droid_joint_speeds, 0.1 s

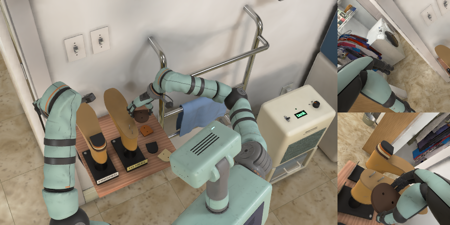R joints 67 60 -34 102 109 -89 25, 550 -169 266, 1 1 -100, 63 78 2, 54, tips 12 5 104, 18 71 105, 3 72 105. L joints 150 65 -85 67 148 -126 80, 487 213 652, 0 0 -100, -100 0 0, 81, tips 13 10 103, 18 -89 104, 3 -90 105. Torso joints 204. Base. Camera -166 504 1559, 40 -46 -79, -73 -69 4

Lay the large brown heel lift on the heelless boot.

[0.20, -0.22, -0.06, -0.19, 0.24, -0.14, -0.30, 0.51, 0.000, 0.000, 0.000, 0.000, 0.000, 0.000, 0.000, 0.000, 0.000, 0.00, 0.00, 0.00, 0.00, 0.00, 0.00, 0.00, 0.00, 0.000, 0.000, 0.000, 0.000, 0.000, 0.000, 0.000, 0.000, 0.000, 0.000, 0.000, 0.000, 0.00]
